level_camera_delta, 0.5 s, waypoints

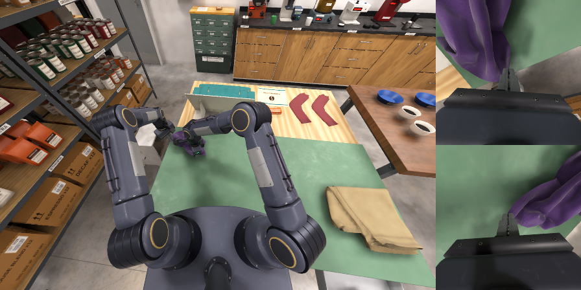R -120 713 433, -4 100 2, -31 -3 95, 2. L -303 744 566, 8 100 5, -63 9 -77, 2. Base. Head 0 55. Camera 1589, 0 82 57, 100 0 0

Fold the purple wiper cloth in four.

R530457498503507510502 L518440487487491495498 B500500500
